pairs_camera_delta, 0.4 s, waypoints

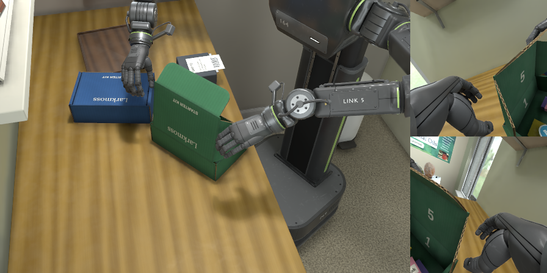R -161 -131 1173, 20 88 43, -41 47 -78, 44, tips 13 11 105, 18 68 105, 3 68 105, -11 69 102, -23 71 92. L 60 14 1042, -37 46 81, 86 -16 49, 44, tips 13 -11 104, 18 -68 106, 4 -68 105, -10 -68 102, -23 -70 92. Base. Camera 958, 1 -67 -74

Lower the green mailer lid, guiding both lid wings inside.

R: position x=+19 y=+2 z=-5 rotation rx=+0.1 ry=-3.3 rz=-3.7 grip=+2 thumb thumb_x=+0 thumb_y=+0 thumb_z=+0 index index_x=+0 index_y=+0 index_z=+0 middle middle_x=+0 middle_y=+0 middle_z=+0 ring ring_x=+0 ring_y=+0 ring_z=+0 little little_x=+0 little_y=-1 little_z=+0 | L: position x=-2 y=-28 z=+21 rotation rx=+0.1 ry=-4.2 rz=-4.1 grip=+2 thumb thumb_x=+0 thumb_y=+1 thumb_z=+0 index index_x=+0 index_y=+0 index_z=+0 middle middle_x=+0 middle_y=+0 middle_z=+0 ring ring_x=+0 ring_y=+0 ring_z=+0 little little_x=+0 little_y=+0 little_z=+0 | base forward=+0 left=+0 turn_left=+0.0
